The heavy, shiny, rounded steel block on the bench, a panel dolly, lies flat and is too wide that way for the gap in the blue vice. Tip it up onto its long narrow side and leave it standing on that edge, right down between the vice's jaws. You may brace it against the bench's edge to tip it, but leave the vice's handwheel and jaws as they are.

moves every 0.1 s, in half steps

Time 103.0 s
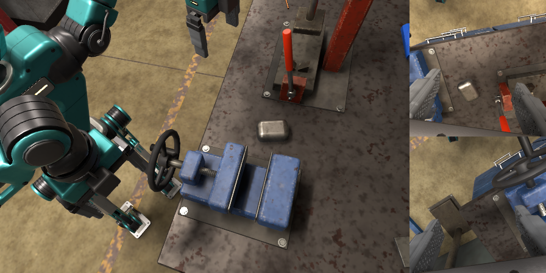C562 R444612285500600500564500577094e383574247 L491605363500600500564500577094e453562424

hold
L503506497498500499500
L507514494497502497500
L518530487494502493500
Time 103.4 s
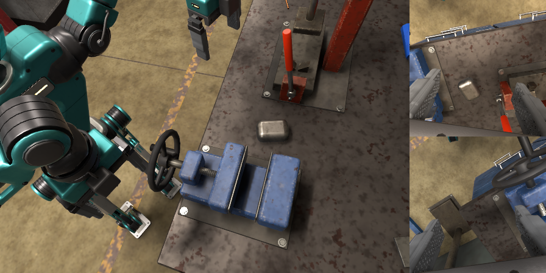C562 R444612285500600500564500577094e383574247 L492607362501600498564500576094e453563425

L528546478489504489500
L539564470483506483500
L546576464478506479500
L549584461477508476500
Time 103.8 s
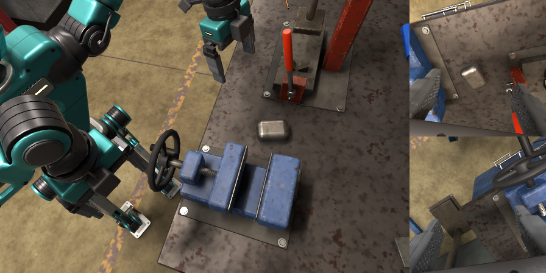C562 R444612285500600500564500577094e383574247 L501622355514598485568502574094e457570427

L552586458478508474500
L552584458480506475500
L550584459479506477500
L544576463482506480500
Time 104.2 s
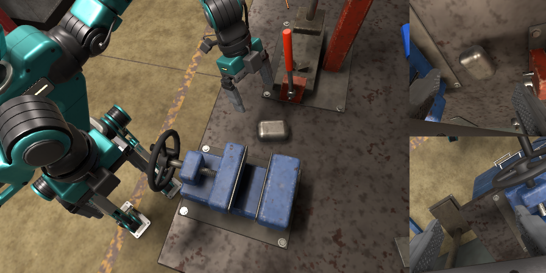C562 R444612285500600500564500577094e383574247 L511641346529591469572501570094e463579428

L539566470487504484500
L528548477491502490500
L518530486496502494500
L511514494
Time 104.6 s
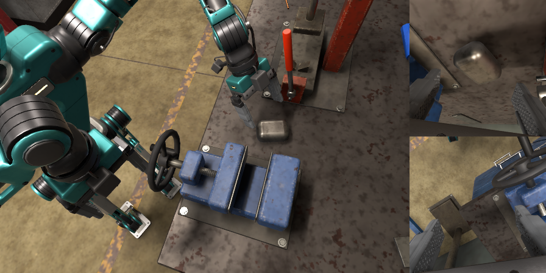C562 R444612285500600500564500577094e383574247 L517650341534587464573500568094e467581425

hold
hold
L500502500
L501508496
L505514493
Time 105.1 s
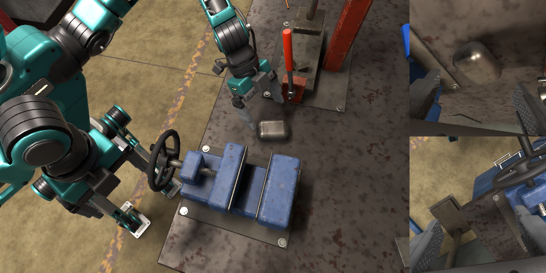C562 R444612285500600500564500577094e383574247 L517651341534587464573500568094e467581424

L510526491
L513536488
L514540486
L514540486
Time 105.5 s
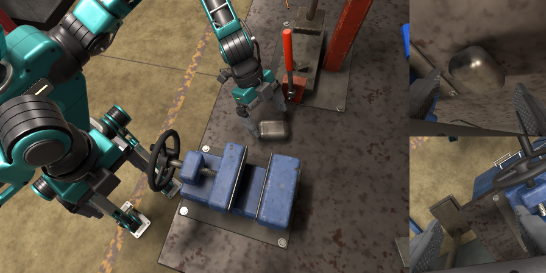C562 R444612285500600500564500577094e383574247 L520658338534587464573500568094e471581418

L513536488
L511530489
L510522491
L507518492
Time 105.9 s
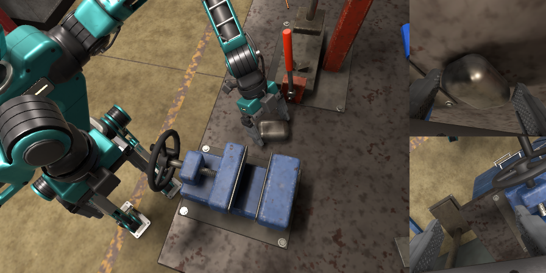C562 R444612285500600500564500577094e383574247 L522665336534587464573500568094e474582413

L504514495
L503508497
hold
hold
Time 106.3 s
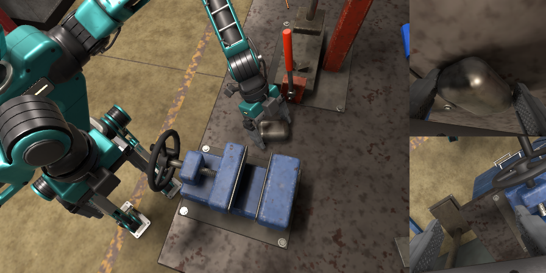C562 R444612285500600500564500577094e383574247 L523667335534587464573500568094e475582411

L500500500
hold
L500500500500500500470
hold
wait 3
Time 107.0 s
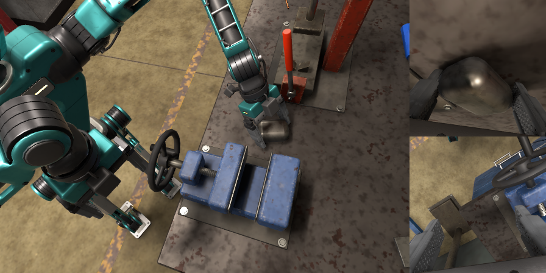C562 R444612285500600500564500577094e383574247 L523667335534587464573500568088e475582411

hold
L493496502
L485492505
L470490506500506500500
L457492507498512499500
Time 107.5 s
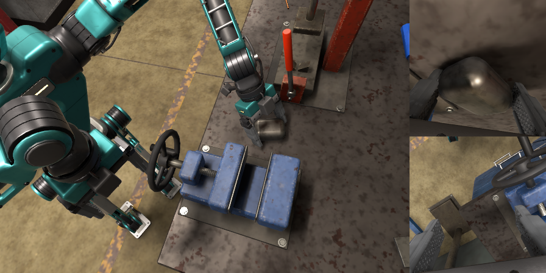C562 R444612285500600500564500577094e383574247 L520667336533587464574500567088e474582414

L445492509498520499500
L435492514500524500500
L430492514500526500500
L433492513498526499500
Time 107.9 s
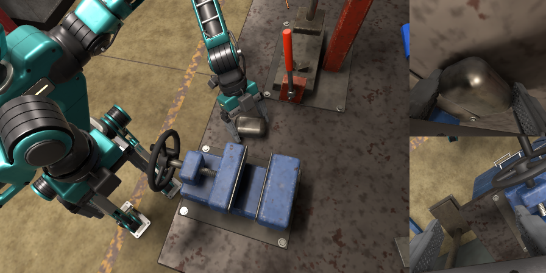C562 R444612285500600500564500577094e383574247 L506667339527587459584500554088e469586424

L442492512498522499500
L451494509498516499500
L466498504
L478500502
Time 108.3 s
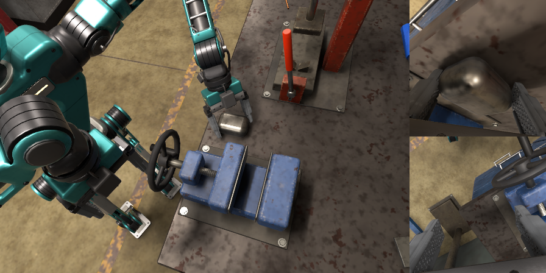C562 R444612285500600500564500577094e383574247 L496667341522587455590500543088e465592432

L489502502500502500500
hold
hold
hold
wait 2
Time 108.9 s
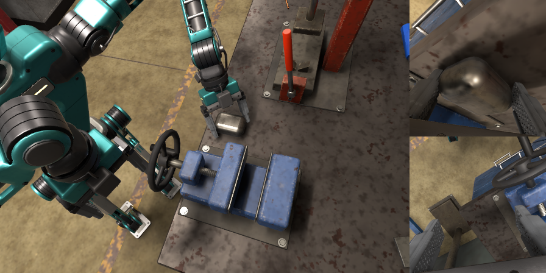C562 R444612285500600500564500577094e383574247 L494667342521587455590500543088e465592433

L501504503
hold
hold
L500504500
hold
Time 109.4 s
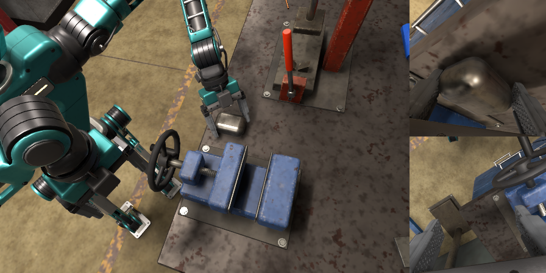C562 R444612285500600500564500577094e383574247 L495667342521587455590500543088e465593433

L500504500500500500510
hold
hold
hold
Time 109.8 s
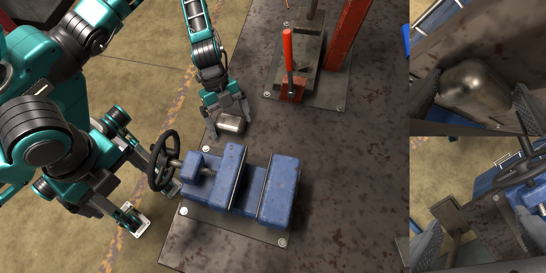C562 R444612285500600500564500577094e383574247 L495667342521587455590500543094e465593433

L500498500498502499500
L500498500496506499500
L501500503492512499500
L501498503487522499500e482528525
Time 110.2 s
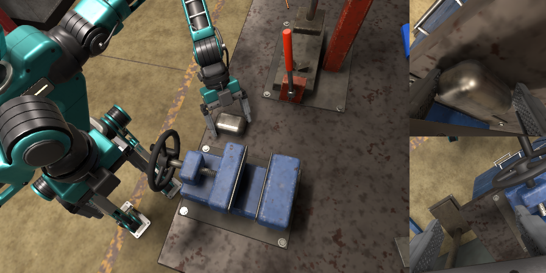C562 R444612285500600500564500577094e383574247 L494667342518584449593502536094e463597436

L500498500485528501500
L500498500484530498500
L501498503484530498500
L500498504484530498500
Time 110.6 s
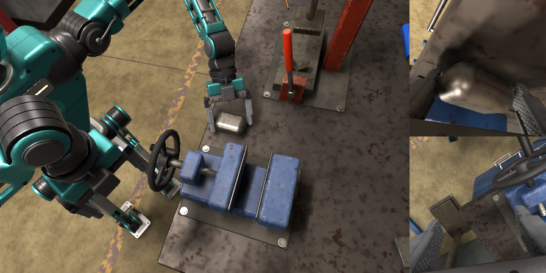C562 R444612285500600500564500577094e383575247 L495667342506577437599504514094e460599439

L500498504482530497500
L499500502481532499500
L499500504483532500500
L499500504484532498500
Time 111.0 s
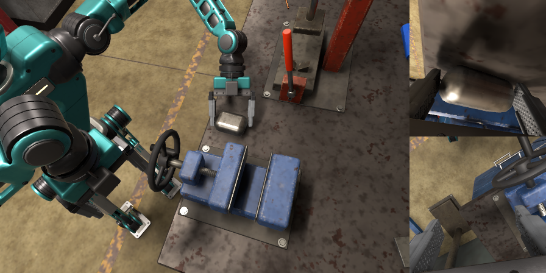C562 R444612285500600500564500577094e383575247 L495666343492569428600504493094e460604440

L499500504482530497500
L497500503482530497500
L499500504485524499500
L499500502490516498500
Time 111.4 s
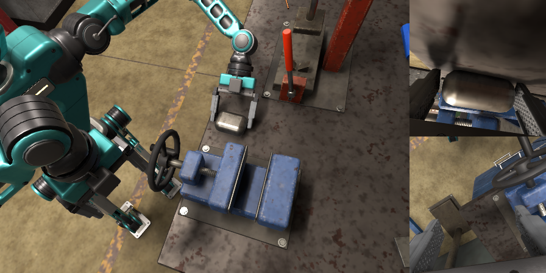C562 R444612285500600500564500577094e383575247 L494666344476559422596501471094e461610439

L499500502494510500500
hold
hold
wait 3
L500498500
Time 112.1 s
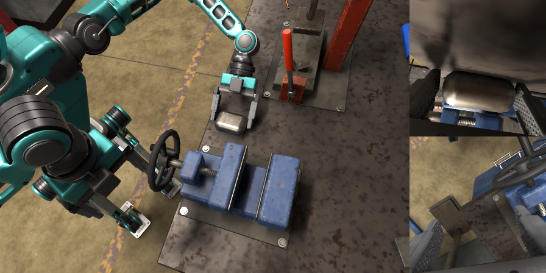C562 R444612285500600500564500577094e383575247 L494666344474557422595500468094e462612439

hold
hold
hold
L504500501500506500466
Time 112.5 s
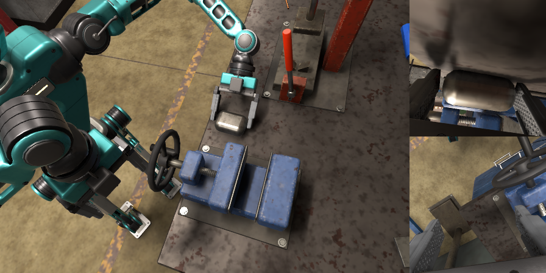C562 R444612285500600500564500577094e383575247 L494666344473557422595500468094e461612439

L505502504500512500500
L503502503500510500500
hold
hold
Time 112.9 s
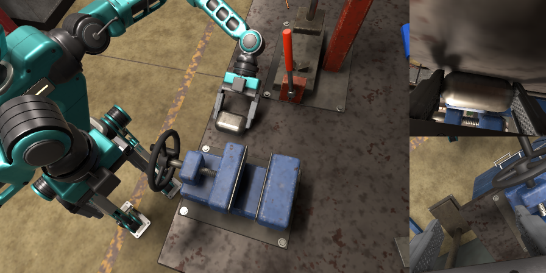C562 R444612285500600500564500577094e383575247 L495666345469557424593500462085e462616438

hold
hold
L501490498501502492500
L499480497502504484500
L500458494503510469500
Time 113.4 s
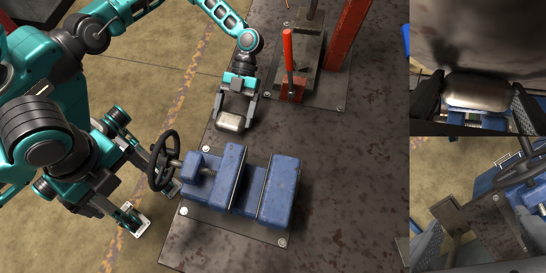C562 R444612285500600500564500577094e383575247 L495665345472562426591493460085e462614438

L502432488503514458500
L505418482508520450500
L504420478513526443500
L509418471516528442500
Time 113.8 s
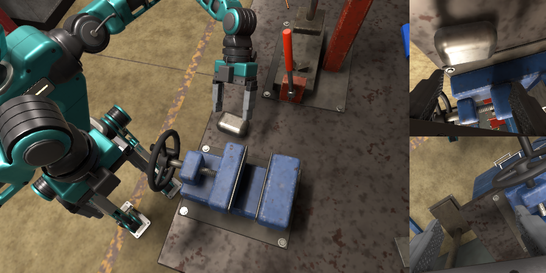C562 R444612285500600500564500577094e383575247 L495647340488575434573462443086e462610439

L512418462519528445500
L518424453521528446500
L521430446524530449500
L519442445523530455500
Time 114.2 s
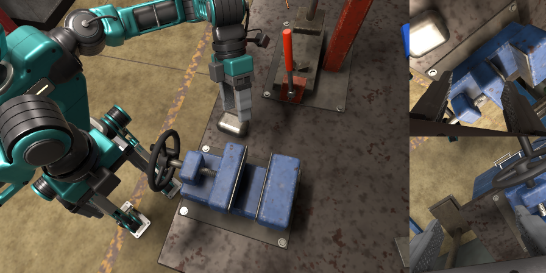C562 R444612285500600500564500577094e383575247 L499630330506585448540450423061e475625419

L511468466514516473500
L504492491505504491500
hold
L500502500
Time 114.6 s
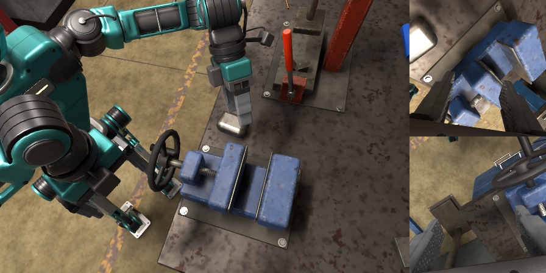C562 R444612285500600500564500577094e383575247 L500628327511587452533451419060e479625410

L500500500500500500534
L496502505499498504500
L493506512494494510500
L494518521490490520500
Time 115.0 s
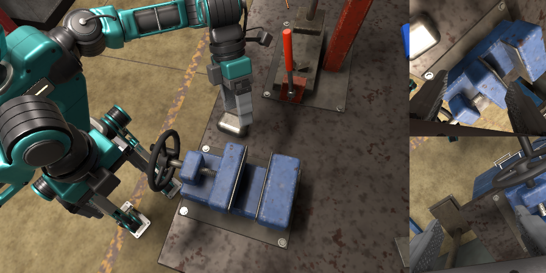C562 R444612285500600500564500577094e383575247 L499629328508586450536451421076e478625412

L497532531487484529500
L500546540482480540500
L503554548482478547500
L507554550483478549500
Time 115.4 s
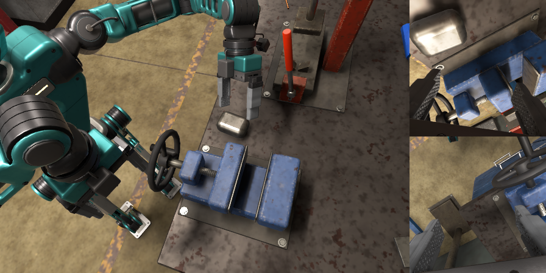C562 R444612285500600500564500577094e383575247 L499639338490579439564458435094e470624427

L509556549485480550500
L509556550489482551500
L507556550493482553500
L504548545494486549500
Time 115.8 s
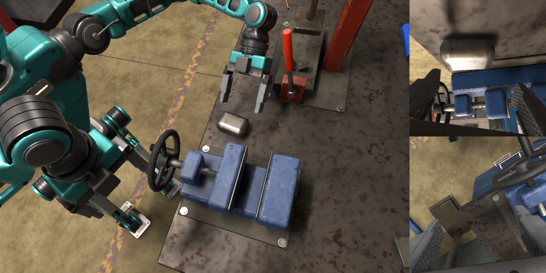C562 R444612285500600500564500577094e383575247 L501651348471566430584483449094e463619436

L503538537495488541500
L501526526497492531500
L500516517499496519500
L499508508501498509500
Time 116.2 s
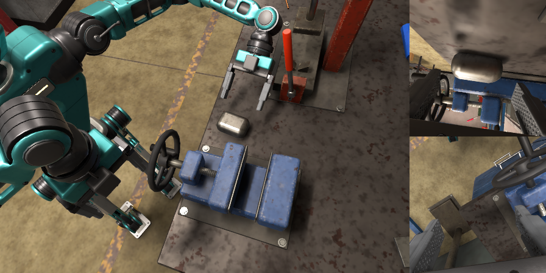C562 R444612285500600500564500577094e383575247 L502656354463558427588499453094e463621436

L499504504501500503500
hold
hold
L498504493
L494510487
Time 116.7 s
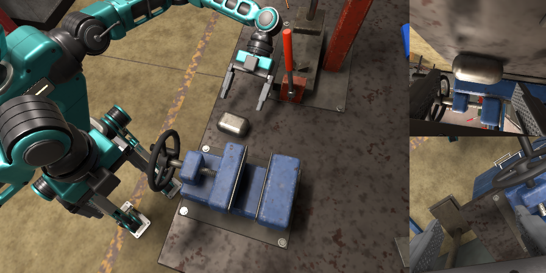C562 R444612285500600500564500577094e383575247 L502657353462557428588500453094e463622436

L489520479
L484526470e503516493
L484526468e503516493
L487524473
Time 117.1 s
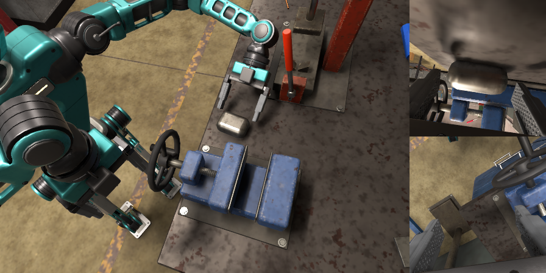C562 R444612285500600500564500577094e383575247 L499662348462557428588500453094e463625435

L489520479
L491516484
L495510490
L497506492
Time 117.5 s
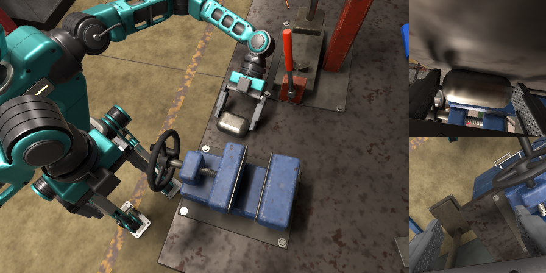C562 R444612285500600500564500577094e383575247 L497665344462558428588500453094e463628434

hold
hold
hold
L500500500500500500466
hold
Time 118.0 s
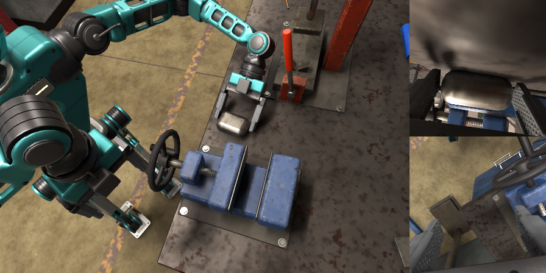C562 R444612285500600500564500577094e383575247 L496666344462557428588500453094e464629433

hold
hold
hold
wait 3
L499494502503500499500
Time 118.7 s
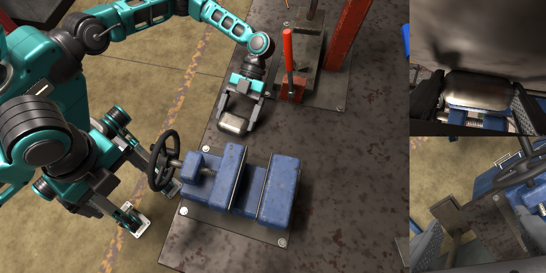C562 R444612285500600500564500577094e383575247 L496666343462558428588500453085e464629433

L501488503508500497500
L503470499515500493500
L502450494519500490500
L504432491522500487500
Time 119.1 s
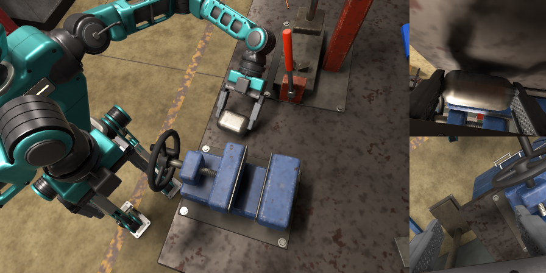C562 R444612285500600500564500577094e383575247 L497663344464566434588501453085e465626433

L505422491525500486500
L505432491517500489500
L503452493509500493500
L501476496503500497500
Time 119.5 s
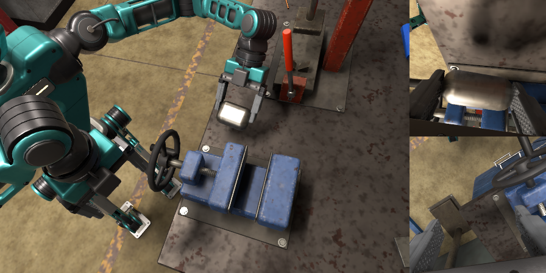C562 R444612285500600500564500577094e383575247 L497649342472580447588500453085e470626427

hold
hold
hold
L499484497498504495500
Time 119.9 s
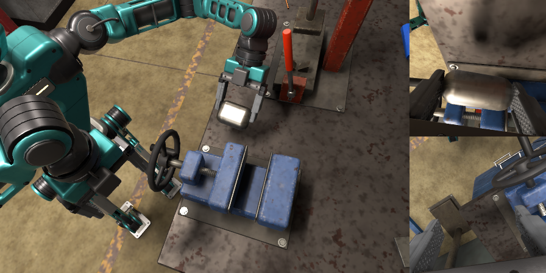C562 R444612285500600500564500577094e383575247 L498649341472580447588500453085e470626426

L496474494499508487500
L494460489501518475500
L496446483501526464500
L499432470501534458500
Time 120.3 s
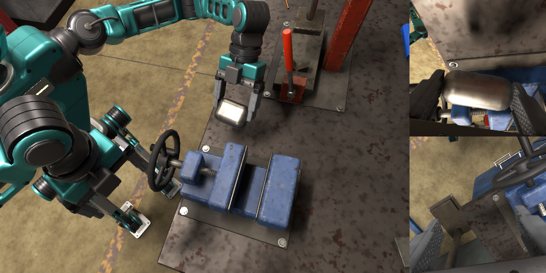C562 R444612285500600500564500577094e383575247 L497644340479585451582488444085e473626423

L502426460505538453500
L508426450508540452500
L514432441510542452500e538462422
L519442432513542454500e532442429
